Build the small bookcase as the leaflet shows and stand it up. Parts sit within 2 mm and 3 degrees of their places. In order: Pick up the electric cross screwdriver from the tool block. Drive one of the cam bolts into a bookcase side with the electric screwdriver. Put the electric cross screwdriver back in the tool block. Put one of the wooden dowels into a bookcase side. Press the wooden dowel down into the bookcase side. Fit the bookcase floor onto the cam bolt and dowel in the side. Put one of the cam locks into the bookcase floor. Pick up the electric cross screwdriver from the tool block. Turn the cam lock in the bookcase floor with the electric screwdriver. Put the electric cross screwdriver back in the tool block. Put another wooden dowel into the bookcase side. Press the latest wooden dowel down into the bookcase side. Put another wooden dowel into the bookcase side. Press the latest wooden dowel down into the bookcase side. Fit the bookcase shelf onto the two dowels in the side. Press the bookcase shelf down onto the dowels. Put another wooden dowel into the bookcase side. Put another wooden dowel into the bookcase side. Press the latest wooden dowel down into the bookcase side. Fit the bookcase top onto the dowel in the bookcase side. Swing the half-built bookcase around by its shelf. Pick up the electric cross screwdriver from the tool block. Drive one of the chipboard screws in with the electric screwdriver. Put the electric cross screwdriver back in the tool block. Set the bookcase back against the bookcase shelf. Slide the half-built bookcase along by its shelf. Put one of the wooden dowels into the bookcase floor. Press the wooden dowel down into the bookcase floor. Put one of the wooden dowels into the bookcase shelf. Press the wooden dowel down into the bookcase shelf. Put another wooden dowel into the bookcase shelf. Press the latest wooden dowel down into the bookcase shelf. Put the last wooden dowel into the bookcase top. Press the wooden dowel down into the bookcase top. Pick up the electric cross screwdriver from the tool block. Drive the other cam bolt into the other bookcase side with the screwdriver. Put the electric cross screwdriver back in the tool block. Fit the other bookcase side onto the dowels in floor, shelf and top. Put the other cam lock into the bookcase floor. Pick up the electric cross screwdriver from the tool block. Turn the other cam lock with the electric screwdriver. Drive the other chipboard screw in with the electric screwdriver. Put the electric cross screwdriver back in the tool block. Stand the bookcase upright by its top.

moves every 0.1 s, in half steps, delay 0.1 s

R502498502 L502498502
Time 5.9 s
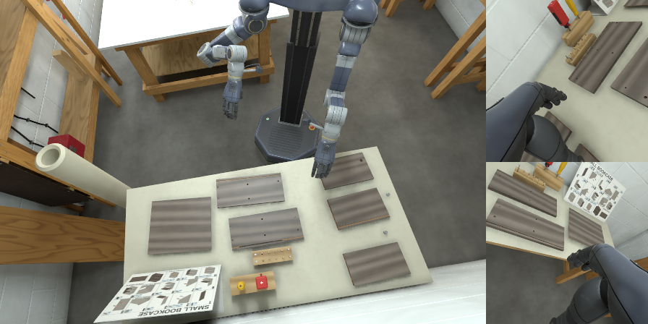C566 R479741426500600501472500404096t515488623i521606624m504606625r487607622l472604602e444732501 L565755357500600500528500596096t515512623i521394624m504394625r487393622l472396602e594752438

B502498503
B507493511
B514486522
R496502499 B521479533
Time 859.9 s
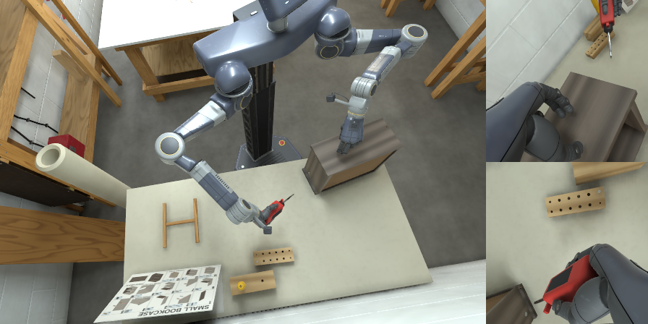C566 R516750308569548554477586454035t516523624i519573625m504573626r487563621l472587610e430676343 L586731367500600500520500598044t515483624i524424626m506423625r490460566l478461560e648683449

R507500556531520494500
R507498556530520496500t503548476m500479492
R509498555530520496500
R509500553532518496500
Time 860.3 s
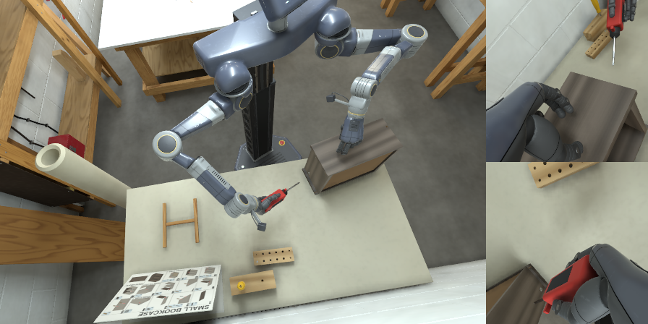C566 R518750320579532552476595479035t516523624i519573625m504573626r487564621l472587610e427679346 L586731367500600500520500598044t515483624i524424626m506423625r490460566l478461560e648683449

R507500554532518498500
R507498552532518500500
R507498554534518497500
R507498554534518497500e491508511
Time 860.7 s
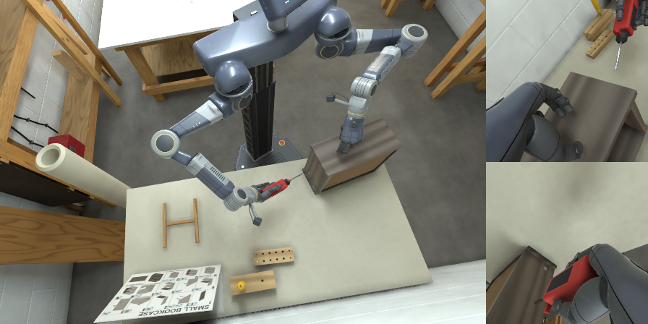C566 R521750331587518546477597506035t516523624i519573625m504573626r486564621l472587610e424683350 L586731367500600500520500598044t515483624i524424626m506423625r490460566l478461560e648683449

R509498553532516500500e497508506
R509498549533514502500
R507500550533514502500
R506500542529512502500
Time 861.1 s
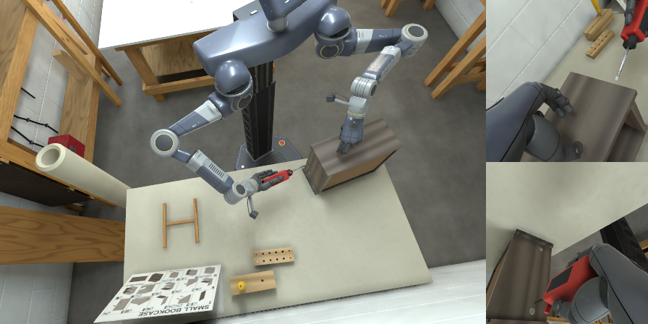C566 R523749341592507538479592533035t516523624i519573625m504573626r486564621l472587610e422685352 L586731367500600500520500598044t515483624i524424626m506423625r490460566l478461560e648682449

R505498534522508501500e495522511
R502498518512504500500
hold
R500498502t502548476
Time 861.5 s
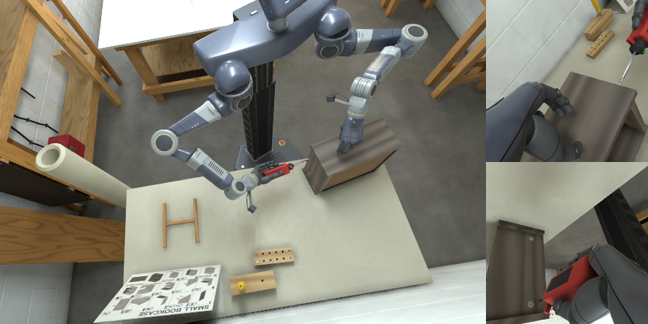C566 R524749346594503533481586547035t516523624i519573625m504573626r486563621l472587610e422688354 L586731367500600500520500598044t515483624i524424626m506423625r490460566l478461560e648683449

hold
hold
hold
R498498502
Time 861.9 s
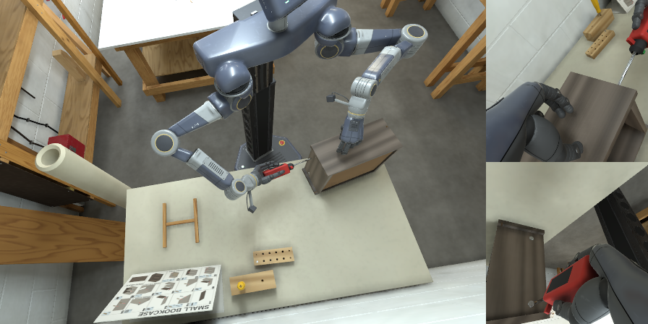C566 R524750346594503533481586547035t515523624i519573625m504573626r486564621l472587610e422688354 L586731367500600500520500598044t515483624i524424626m506423625r490460566l478461560e648683449

R496498503
hold
hold
hold
R509500505498502500500 L498510502
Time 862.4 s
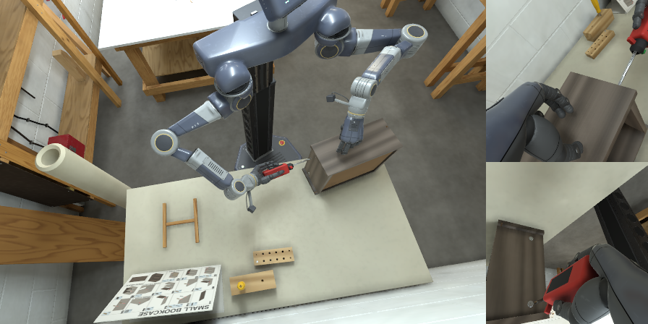C566 R523750346594503533481586547035t515523624i519573625m504573626r486564621l472587610e421688354 L586731367500600500520500598044t515483624i524424626m506423625r490460566l478461560e648683449

R517500506 L496520503
R517500508 L498522502
R515498506 L500518502
R511498505 L500516502500500498500
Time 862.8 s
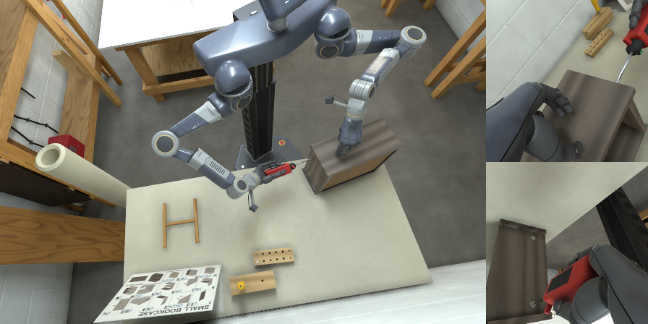C566 R527750347595503532481587546035t514523624i519573625m504573626r486564621l472587610e423689353 L586736367500600500520500598044t515483624i524424626m506423625r490460566l478461560e647686449

R509498505 L498516502
R505498505 L499522504
R504498503 L501528504i500499500
R504500501 Lt501499500
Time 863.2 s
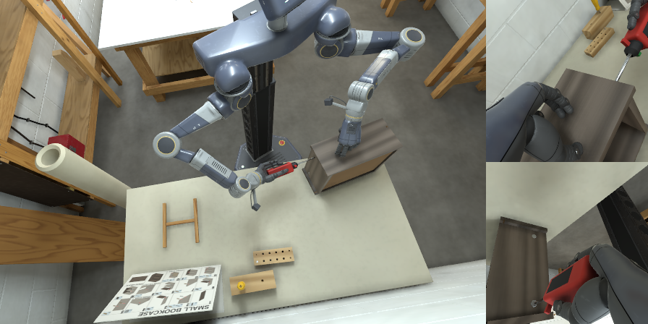C566 R528750348595503532481587546035t514523624i519573625m504573626r486564621l472587610e423689352 L585736367500600499520501598045t514484624i523425625m506424625r490460566l478461560e647686448

R504500501 Lt501498500
Li501498500
R503498504 L503528506t501496500i501500500m500501500
Lt501490500i500503500m500504500r500500498l501499498
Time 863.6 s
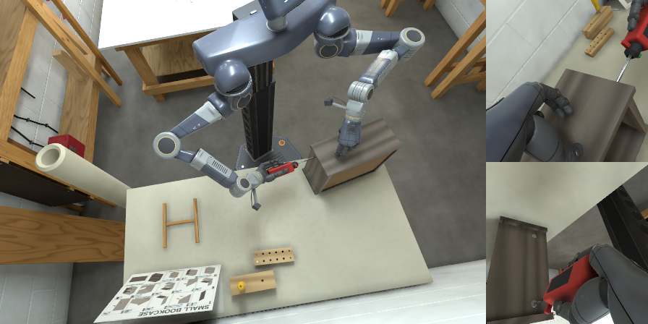C566 R529750348595503532481587546035t514523624i519573625m504573626r486564621l472587610e424689352 L585736367500600499520501598045t514485624i523425625m506424625r490460566l478461560e647686448

R504498501 Lt502485499i500506500m500506499r500500497
R508498501 L499528504t502483498m500506499r500500497l501500497
R510496503 L497528504t502485498r500500497l501500497
R513496504 L496528503t502488499i500503500m500499500r500500497
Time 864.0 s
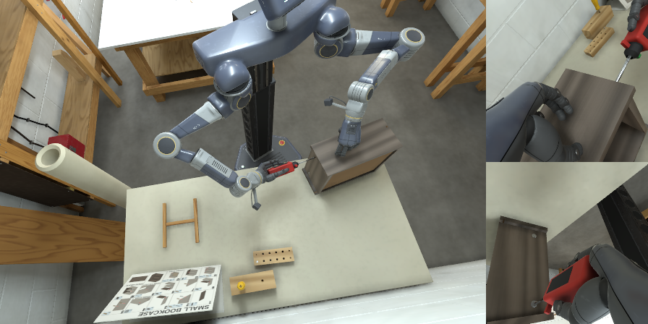C566 R529750348595503532482587546035t514523624i519573625m504573626r486564621l472587610e424689352 L585736367501600500520500598040t513483624i523426625m506430624r490460563l479461557e647686447

R515498504 L496528503t502493500i501501500m500498501r500500497l500500498
R515496506 L497528504t502496501i501498501m500497501r500500497l500500498
L497528504t502498501m500497501r500499498l500499498
R513496506m501478491r502497500 Lt503499501i501496501l500499499
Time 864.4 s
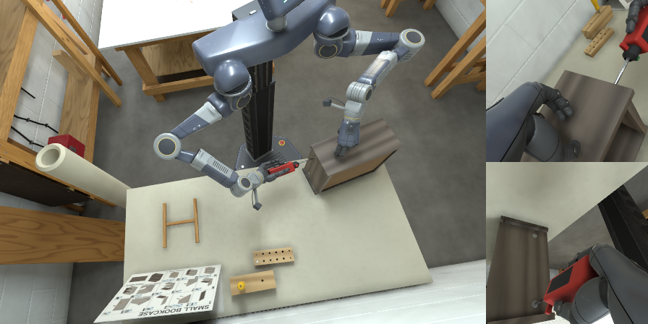C566 R529750349595503532482587546035t513523624i519573625m504574626r486565621l472587610e424689351 L584736366501600500520500598037t512480623i523429624m506428624r490460560l479460554e647687446

Lr499498501l500500501
Lt504499501m500498501r499499502l500500502
Rr502500501 Lt505499501r500500503
Lt505500501m500497501l500500502
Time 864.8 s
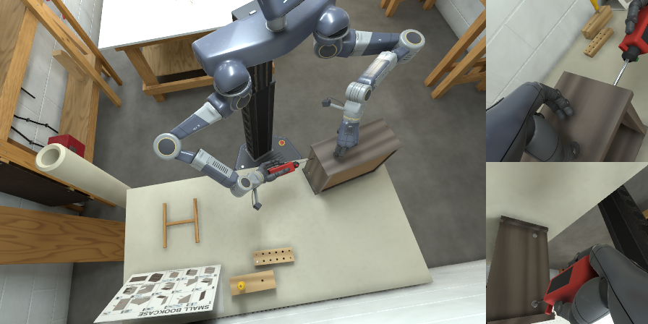C566 R530750349595503532481587546035t513523624i519573625m504574625r486564621l472587610e424690351 L584736366501600500520500598038t510481624i523428624m506427625r490459561l479460555e647687446

Lr500500502
Rr502501501 Ll501501502
Li500497501r500500501
Rt508547477m500477490r502499500
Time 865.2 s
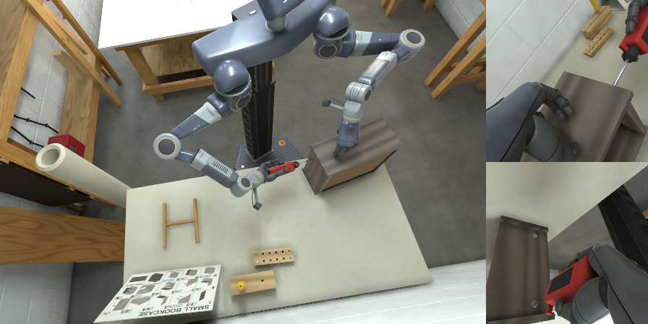C566 R530750349595503532481587546035t510523623i520572625m505574626r486566622l472587610e424689351 L584736366501600500520500598039t510481624i523428624m506427625r490459563l479460557e647686446

Lr500500501
Rt510547477r502496499
hold
R511498505 L505528507
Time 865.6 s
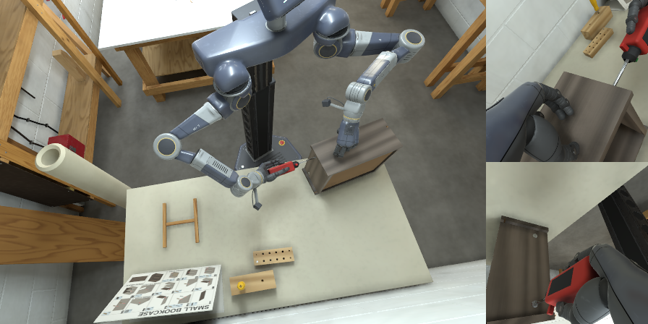C566 R530750349595503532481587545035t510523623i520572625m504575625r486566622l472587610e424689351 L584736366501600500520500598039t510481624i523428625m506427625r490459564l479461558e647687446

R506498503 L509528509
R500496502 L515528510
R496498503500500500500t510547477m500477491 L520528511e501508524
R494500501498500500500r502500500 L519528510e500504518
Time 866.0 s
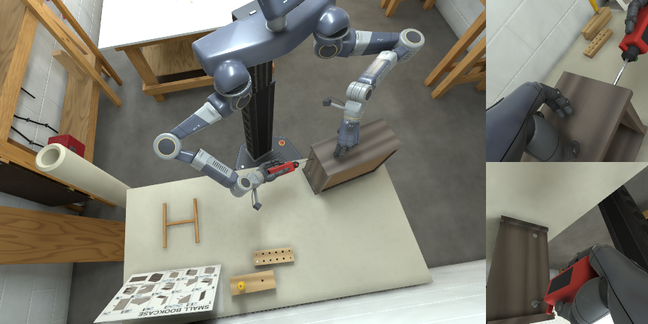C566 R529750349595503532482587546035t513523624i520573625m504574625r486565622l472587610e424689352 L584736367500600499521501598039t513479624i524426625m506425625r490459564l479461558e647686448

R490502497r502502501 L515528508e500510512
R485500494i501466487r502505502
R483498492500500502500
R485498492
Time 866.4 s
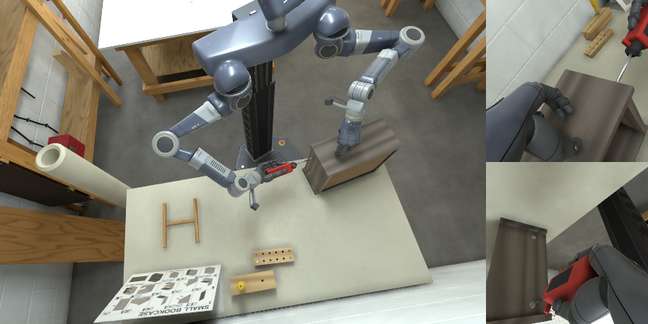C566 R526750348595503532482587545035t517523624i517573625m503573625r487563621l472587610e422689354 L585736367500600499521501598038t515477623i524424625m506425625r490459564l479461558e648686449

R491500495
Rt502548476i503465486r502507502
hold
Ri500466487m501479492
